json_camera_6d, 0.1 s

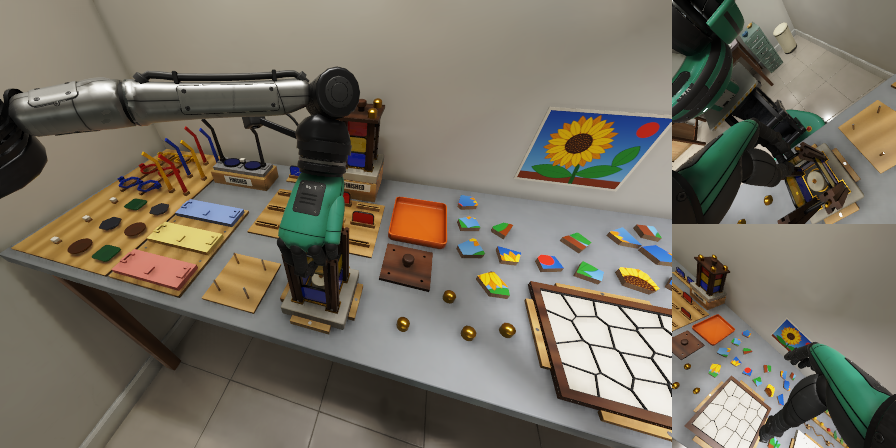R 411 -104 160, 3 73 68, 16 -68 72, 96, tips 15 -12 123, 21 106 124, 4 106 125, -13 107 122, -28 104 102. L -40 51 403, 7 62 78, 31 -76 58, 0, tips 15 -40 125, 24 -55 125, 6 -54 126, -10 -42 56, -22 -42 51. Base. Head 9 33. Camera 461, -3 -73 -68
{"right": {"position": [0.411, -0.104, 0.160], "rotation": [-0.987, -0.089, 0.132, 0.157, -0.679, 0.717], "gripper": 0.096, "thumb": [0.015, -0.012, 0.123], "index": [0.021, 0.106, 0.124], "middle": [0.004, 0.106, 0.125], "ring": [-0.013, 0.107, 0.122], "little": [-0.028, 0.104, 0.102]}, "left": {"position": [-0.040, 0.051, 0.403], "rotation": [-0.948, -0.203, 0.246, 0.311, -0.756, 0.576], "gripper": 0.000, "thumb": [0.015, -0.040, 0.125], "index": [0.024, -0.055, 0.125], "middle": [0.006, -0.054, 0.126], "ring": [-0.010, -0.042, 0.056], "little": [-0.022, -0.042, 0.051]}, "base": [0.000, 0.000, 0.000], "head": [0.151, 0.581]}

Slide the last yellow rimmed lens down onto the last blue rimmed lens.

{"right": {"position": [0.410, -0.104, 0.159], "rotation": [-0.987, -0.089, 0.132, 0.157, -0.680, 0.716], "gripper": 0.096, "thumb": [0.015, -0.012, 0.123], "index": [0.021, 0.106, 0.124], "middle": [0.004, 0.106, 0.125], "ring": [-0.013, 0.107, 0.122], "little": [-0.028, 0.104, 0.102]}, "left": {"position": [-0.040, 0.069, 0.416], "rotation": [-0.949, -0.205, 0.238, 0.280, -0.894, 0.348], "gripper": 0.000, "thumb": [0.016, -0.049, 0.122], "index": [0.023, -0.050, 0.124], "middle": [0.006, -0.050, 0.124], "ring": [-0.010, -0.042, 0.057], "little": [-0.021, -0.041, 0.052]}, "base": [0.000, 0.000, 0.000], "head": [0.151, 0.580]}
